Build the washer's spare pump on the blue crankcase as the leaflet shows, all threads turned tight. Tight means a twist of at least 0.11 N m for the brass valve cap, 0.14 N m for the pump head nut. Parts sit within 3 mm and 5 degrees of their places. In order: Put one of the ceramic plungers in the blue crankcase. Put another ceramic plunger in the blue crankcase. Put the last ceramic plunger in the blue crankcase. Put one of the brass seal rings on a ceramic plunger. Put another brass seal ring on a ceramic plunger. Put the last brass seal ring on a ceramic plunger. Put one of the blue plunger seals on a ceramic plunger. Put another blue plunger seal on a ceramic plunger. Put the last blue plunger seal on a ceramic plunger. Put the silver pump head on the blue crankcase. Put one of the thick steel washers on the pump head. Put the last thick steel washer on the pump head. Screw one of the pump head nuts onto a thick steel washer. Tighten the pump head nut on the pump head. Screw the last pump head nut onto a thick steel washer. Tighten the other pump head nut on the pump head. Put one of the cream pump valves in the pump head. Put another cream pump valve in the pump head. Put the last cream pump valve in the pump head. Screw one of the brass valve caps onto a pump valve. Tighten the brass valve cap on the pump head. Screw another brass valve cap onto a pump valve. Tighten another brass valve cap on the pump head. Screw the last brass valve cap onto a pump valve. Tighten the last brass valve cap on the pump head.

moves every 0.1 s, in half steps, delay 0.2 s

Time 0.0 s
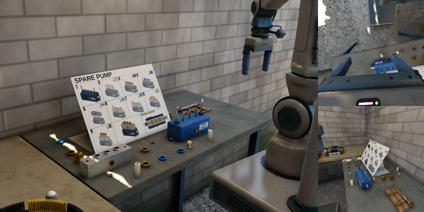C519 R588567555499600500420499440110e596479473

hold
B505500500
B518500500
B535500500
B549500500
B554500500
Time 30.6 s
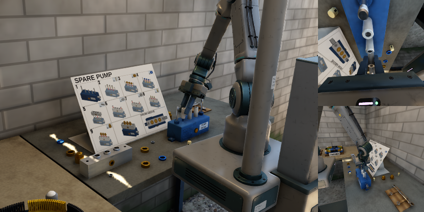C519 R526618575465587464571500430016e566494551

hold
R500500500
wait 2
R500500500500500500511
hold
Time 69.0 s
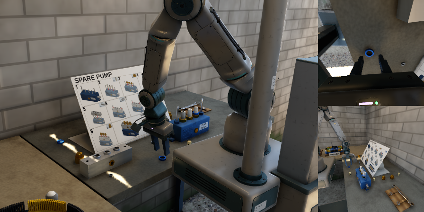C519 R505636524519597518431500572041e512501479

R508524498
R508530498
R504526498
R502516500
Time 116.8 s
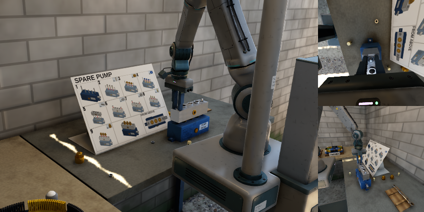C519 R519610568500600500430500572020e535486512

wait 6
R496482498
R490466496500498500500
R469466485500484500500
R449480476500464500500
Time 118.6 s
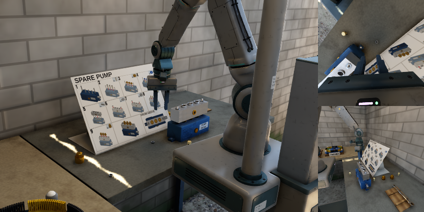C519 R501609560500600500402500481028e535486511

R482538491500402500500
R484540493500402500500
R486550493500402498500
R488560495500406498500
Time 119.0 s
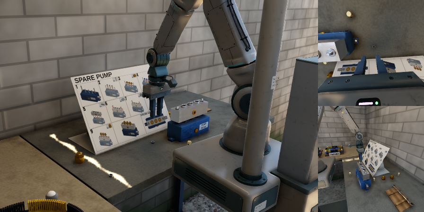C519 R497616558500600500436500423026e532488515

R492574494498430500500
R494580498498460500500
R498570498500484500500
R498548500
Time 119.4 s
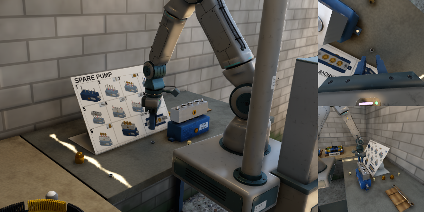C519 R495628557500600500486500401026e526493523

R500522498
hold
R500500500
hold
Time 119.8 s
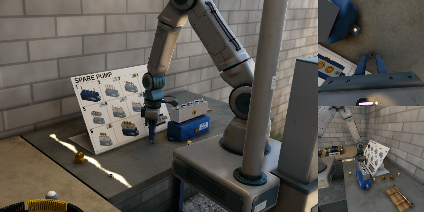C519 R495637557500600500490500400026e520499529

hold
R504510498500502500500
R508522496
R508528496500504500500
R504524498
R500514500
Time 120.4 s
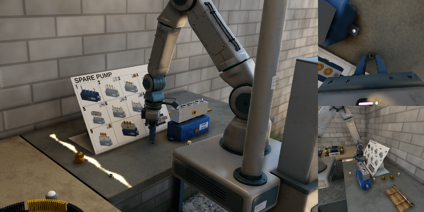C519 R495639557500600500489500401026e519500530

R500506500
R500502500
R500500500500500500482
R500500500
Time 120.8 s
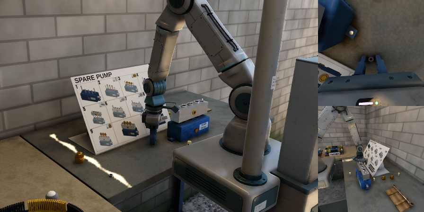C519 R496642556500600500488500401026e517502532

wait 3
R500500500500500500495
hold
hold
R500482500
R502460500500498500500
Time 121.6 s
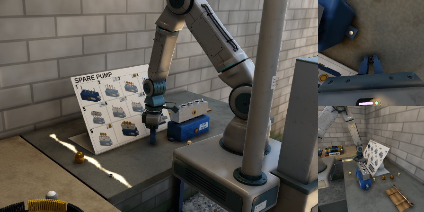C519 R496642556500600500488500401012e517502532

R506432502500486500500e540458464
R512418505500472500500e556450461
R516418509498446500500e567452473
R520430509498424500500
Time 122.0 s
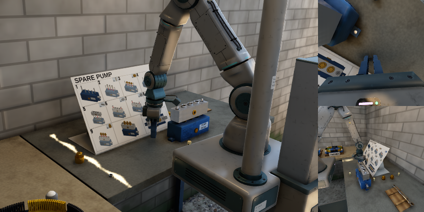C519 R496633557500600500494500400012e521498529

R523444511500410500500
R523454513500408500500
R523460513500408498500
R523462513500408498500
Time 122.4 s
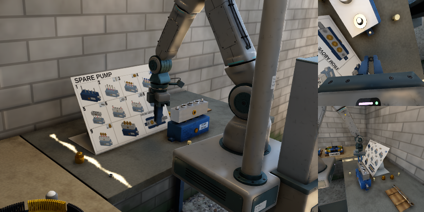C519 R500620559499600500545500411012e535489525

R525464513500408500500
R527466513500408500500
R531466513500408500500
R531464515500406500500
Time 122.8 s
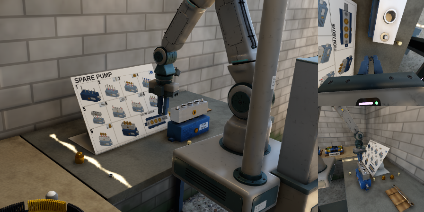C519 R505612561500600500589500455012e545486525

R537462516498406500500
R541460522498410500500
R545462524500428500500
R543468520500450500500
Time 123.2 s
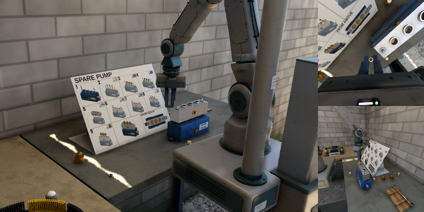C519 R512605564500600500599500517012e553483522

R531488513500474500500
R516506509
hold
hold
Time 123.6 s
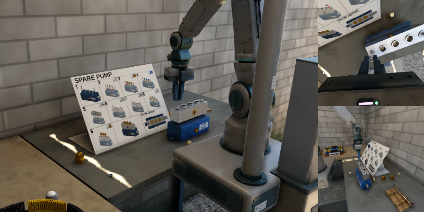C519 R519600568500600500589501546012e559481519

R502500500
hold
hold
R500516500
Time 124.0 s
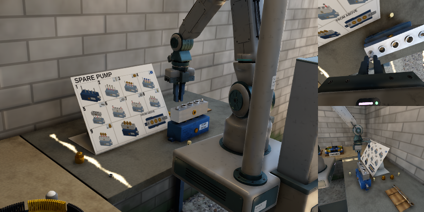C519 R519601568500600500589500546012e559482520

R498530502
R498536502
R500528500
R502516498
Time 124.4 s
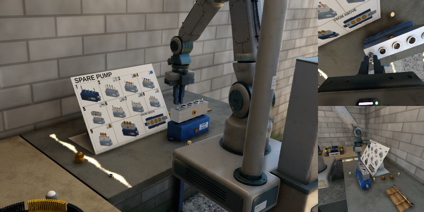C519 R519605569500600500589500546012e558482522

R500506500
hold
hold
R502506500500538500500e488502497
R502506500500578500500
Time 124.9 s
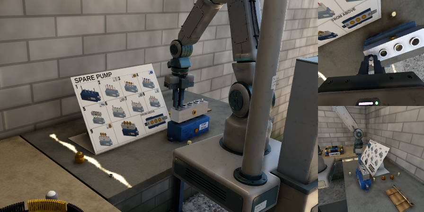C519 R519608569499600500589500546012e556483525

R502506500500610498500
R502506500500620498500
R502506498500626500500
R500506498500628500500
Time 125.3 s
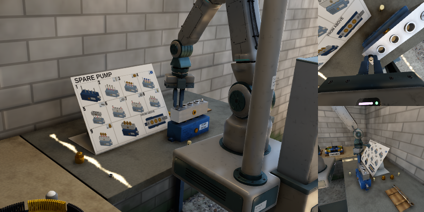C519 R519608569500600500600500504012e554483523

R500506498500628500500
R500506498498622500500
R500506498500594500500
R500504498500566500500
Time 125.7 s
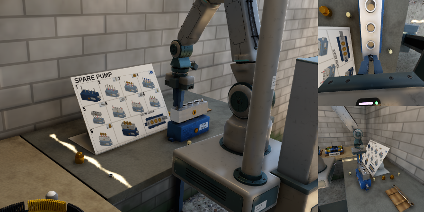C519 R519608569500600500568500427012e552483522

R500504500500548500500
R500504500498544500500
R500504500498542500500
R500504500500546500500
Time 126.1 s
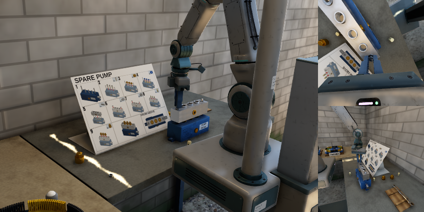C519 R519608569500600500523500403012e551483521

R500504500500574500500
R498504500500604500500
R498504500500622500500
R498504500500626500500
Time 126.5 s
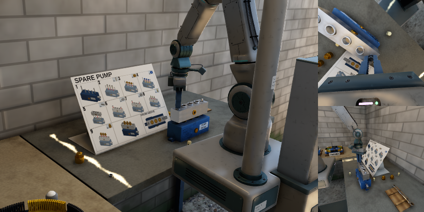C519 R519608568500600500487500401012e550483520

R498504500500628500500
R498504500502628500500
R498504500502628500500
R498504502502626502500
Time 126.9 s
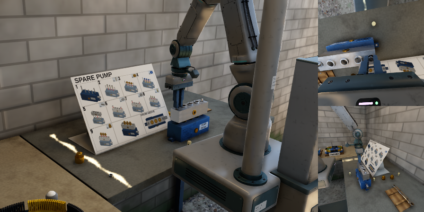C519 R519608568500600500417500444012e548483519

R498504502500626502500
R498504502500622502500e477504489
R500504502500596500500
R500504502502566500500
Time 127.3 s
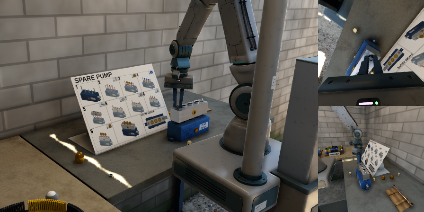C519 R519608568500600500403500526012e545484517

R500504502500548500500
R500504502500542500500
R500504502500542500500
R500504502502548500500
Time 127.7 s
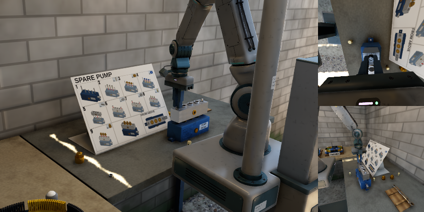C519 R519608568500600500429500571012e543484515

R500504502502574500500
R500502502502604500500
R500502502500622502500
R500502502502626502500
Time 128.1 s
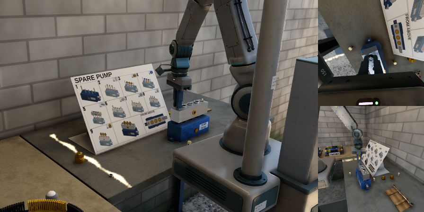C519 R519608568500600500459500591012e541484514

R500502502502628500500
R502502502500626500500
R502502502500614500500
R502502502502596500500
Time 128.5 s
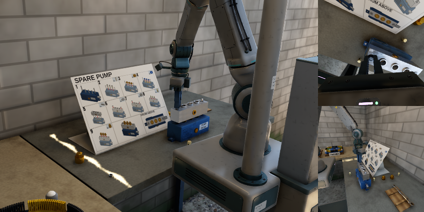C519 R519608569500600500541500591012e536486511

R500502502502560500500
R500502500500526500500
R500502500500506500500
hold
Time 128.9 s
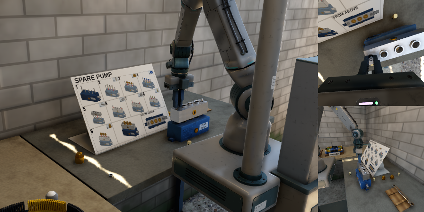C519 R519608569500600500587500548012e530488508

hold
R500502500500500500510
R500502500500500500509
hold
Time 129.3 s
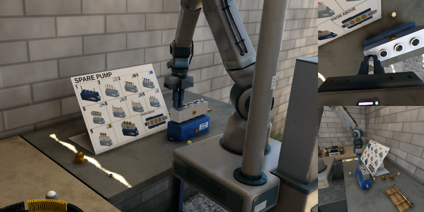C519 R519608569500600500589500546012e530488508

hold
R500498500500480500500
R500498500500442500500
R500498500500406500500
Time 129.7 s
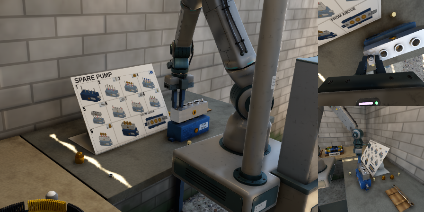C519 R519609569500600500588500547021e530488508

R502500500498386500500
R500500500500378498500
R500500500500376498500
R500498500500374500500
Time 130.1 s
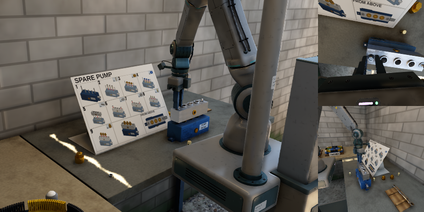C519 R519608569500600500542500591021e535486511

R502498500498374500500
R500498500498374500500
R500500500500376498500
R500500500500376500500
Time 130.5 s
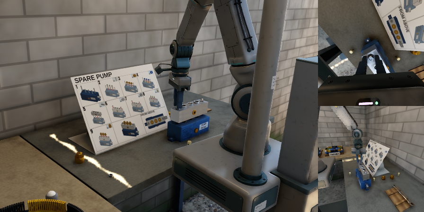C519 R519608569500600500458500591021e541484514

R500500500498376500500
R500500500498374500500
R500500500500374500500
R500500500500374500500
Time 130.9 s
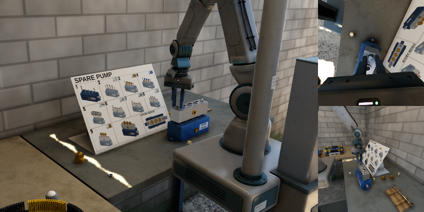C519 R519608569500600500404500528021e545484517

R500500500500376500500e506500506
R500500500500374498500
R500500498500374498500
R502500500500374500500
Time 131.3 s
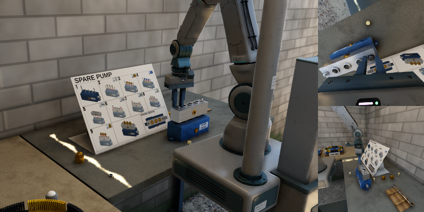C519 R519608569499600500416499445021e548483519

R502500502498376500500
R500500500500376500500
R498500500500374500500
R500500500500374500500
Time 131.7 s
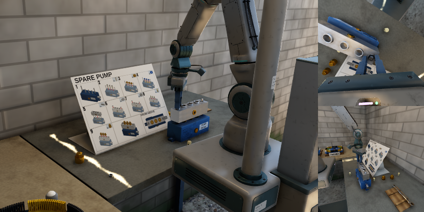C519 R519608569500600500487500401021e550483520

R500500500500374500500
R500500500500374500500
R500500500500374500500
R500500500500376500500
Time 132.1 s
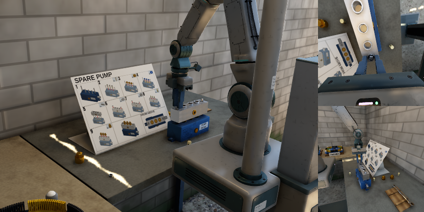C519 R519608569500600500567500426021e552483522

R500500500500376500500
R500500500500382500500
R500500500500392500500
R500500500500422500500
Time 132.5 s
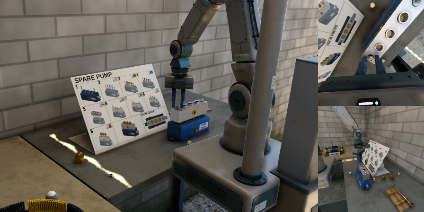C519 R519608569500600500600500502021e555483524

R500500500500460500500
hold
hold
R500500500500500500479
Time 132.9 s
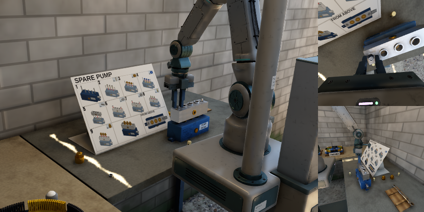C519 R519608569500600500589500546021e556483525

hold
hold
hold
R500500500500508500500e494500496
R500500500500540500500e490500494
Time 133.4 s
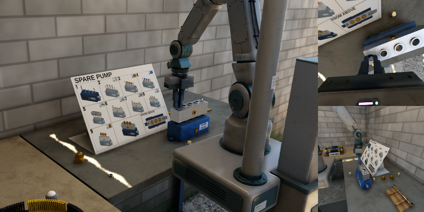C519 R519608569500600500589500546012e556483525

R500500500500576500500
R500500500500606500500
R500500500500620500500
R500500500500624500500
